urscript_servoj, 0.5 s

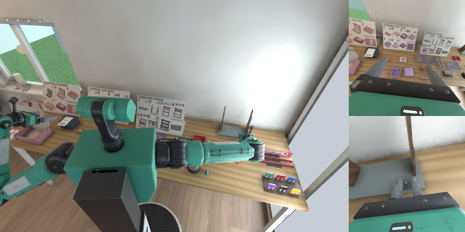R joints 36 79 -77 61 -144 -8 62, 553 -822 35, 79 -21 -58, -27 -96 -1, 24. L joints -18 59 80 138 -77 93 7, 337 452 488, 80 -29 -53, -34 -94 0, 110. Torso joints 677. Base. Camera -412 -236 1096, 76 -1 -65, -3 -100 -2
servoj([0.6363, 1.3838, -1.3381, 1.0635, -2.5078, -0.1387, 1.0830]) # right
rq_move(200) # right
servoj([-0.3182, 1.0239, 1.3950, 2.4077, -1.3432, 1.6198, 0.1303]) # left
rq_move(0) # left
set_torso([0.677])
set_base([0.000, 0.000, 0.0000])

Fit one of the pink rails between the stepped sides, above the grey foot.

servoj([0.6270, 1.5163, -1.3133, 1.2321, -2.4603, -0.0907, 1.0577]) # right
servoj([-0.3181, 1.0234, 1.3962, 2.4079, -1.3422, 1.6207, 0.1300]) # left
set_base([0.000, 0.000, -0.0003])
